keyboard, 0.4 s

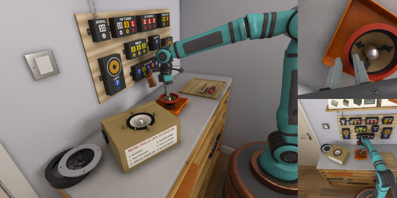R 68 409 851, 0 100 0, 12 0 -99, 22. Camera 1301, -5 46 89, 99 10 0

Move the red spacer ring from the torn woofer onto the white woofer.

> x6
